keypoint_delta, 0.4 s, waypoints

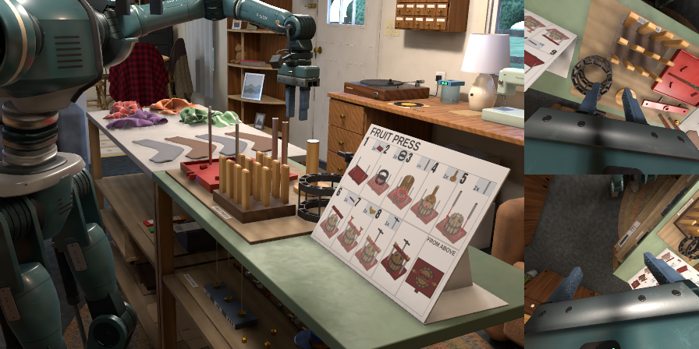R -193 -1 951, 0 100 0, 24 0 97, 110. L 89 251 1423, -1 100 0, -58 0 82, 40. Base. Camera 519, 0 28 96, 100 -1 0

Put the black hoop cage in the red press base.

R500500500 L529648521486501484516501515
